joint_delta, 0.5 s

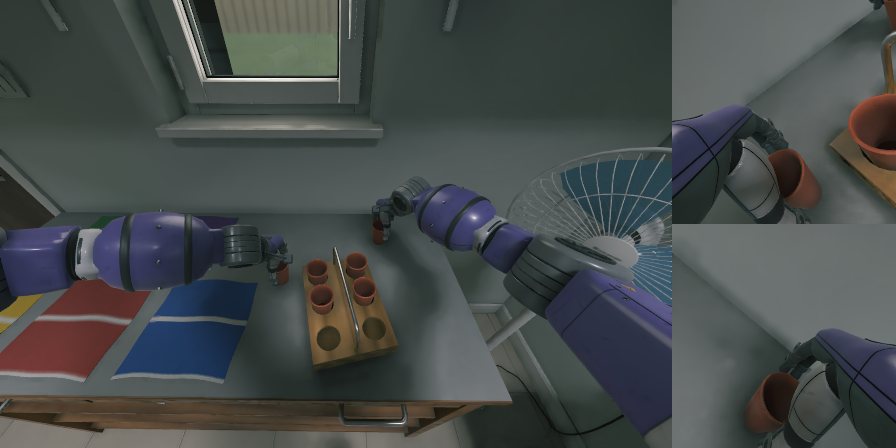R joints 86 23 -72 55 49 -49 30, 687 -146 862, 0 0 -100, 99 13 0, 76, tips 15 1 125, 24 92 126, 6 92 126, -10 41 66. L joints 100 46 -107 105 35 -57 82, 530 156 862, 0 0 -100, -100 1 0, 76, tips 15 -1 125, 23 -92 125, 6 -92 125, -10 -40 66. Torso joints 462. Base. Head 0 42. Camera 156 0 1356, 74 0 -67, 0 -100 0

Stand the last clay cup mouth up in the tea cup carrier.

R500500500501500500501487t500507500i500494500m500491500r500500499 L500500500500499500501485t500493500i500509500m500509500r500500500 B500500500
